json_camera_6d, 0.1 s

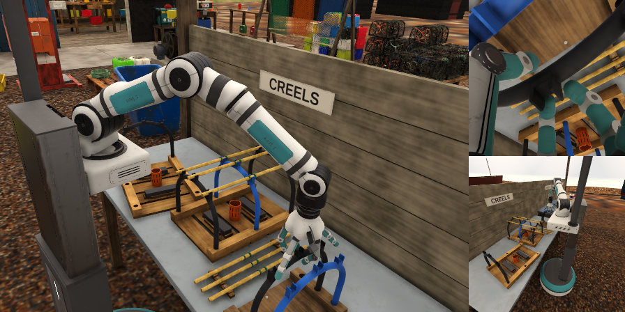R 180 277 997, -8 87 49, -59 -44 68, 34, tips 0 -25 147, 112 -36 129, 15 21 146, -15 20 147, -113 -37 129. Base. Camera 967, 3 -89 -45
{"arm": {"position": [0.180, 0.277, 0.997], "rotation": [-0.806, 0.239, -0.542, -0.588, -0.438, 0.680], "gripper": 0.034, "thumb": [0.000, -0.025, 0.147], "index": [0.112, -0.036, 0.129], "middle": [0.015, 0.021, 0.146], "ring": [-0.015, 0.020, 0.147], "little": [-0.113, -0.037, 0.129]}, "base": [0.000, 0.000, 0.000]}

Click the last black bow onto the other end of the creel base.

{"arm": {"position": [0.180, 0.276, 0.996], "rotation": [-0.806, 0.239, -0.542, -0.588, -0.438, 0.680], "gripper": 0.033, "thumb": [0.000, -0.023, 0.147], "index": [0.112, -0.036, 0.130], "middle": [0.014, 0.020, 0.146], "ring": [-0.014, 0.019, 0.147], "little": [-0.114, -0.037, 0.129]}, "base": [0.000, 0.000, 0.000]}
